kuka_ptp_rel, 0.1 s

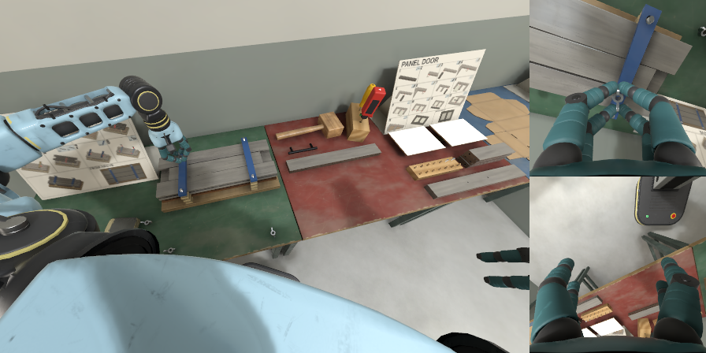R joints 81 121 -62 139 109 -99 -69, 245 -401 291, 0 0 -100, 0 100 0, 112, tips 19 -66 131, 19 66 131, -19 66 131, -19 -66 131. L joints 58 85 -66 112 85 -84 -17, 400 399 150, -1 0 -100, -73 68 1, 0, tips 18 8 130, 19 -7 131, -19 -7 131, -19 7 131. Torso joints 733. Base. Head 16 58. Camera 118 19 619, 51 15 -85, 27 -96 0

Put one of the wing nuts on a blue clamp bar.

L: PTP_REL {A1 0.94, A2 -5.04, A3 0.16, A4 -2.44, A5 -1.67, A6 -2.12, A7 4.20}
